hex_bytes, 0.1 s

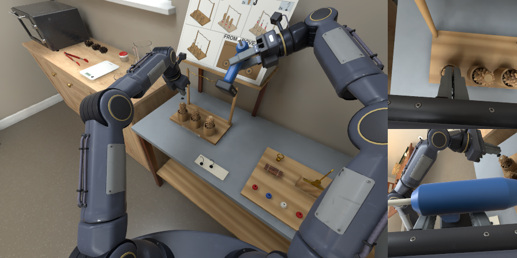R 130 254 503, -87 48 7, 43 70 57, 47. L -53 477 671, 24 91 32, 79 0 -61, 2. Base. Camera 650, 0 74 67, 100 0 0

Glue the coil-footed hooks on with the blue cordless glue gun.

8037FE8098008008009707FD7F87FD800800800FF5800800800
